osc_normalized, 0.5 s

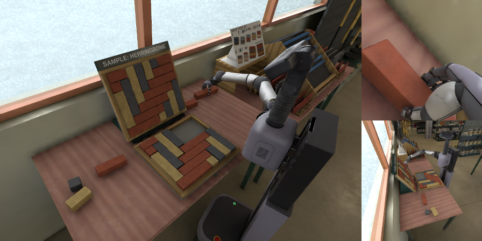R 572 -497 829, 0 0 -100, 92 -39 0, 43, tips 13 12 105, 18 67 105, 4 68 105, -11 68 102. Base. Camera 49 762 1720, 37 -65 -66, -84 -54 6

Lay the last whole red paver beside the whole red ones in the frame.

[0.004, 0.001, 0.213, 0.004, 0.010, -0.011, 0.30, 0.000, 0.000, 0.000, 0.000, 0.000, 0.000, 0.000, 0.000, 0.000, 0.000, 0.000, 0.000, 0.000, 0.000, 0.000]
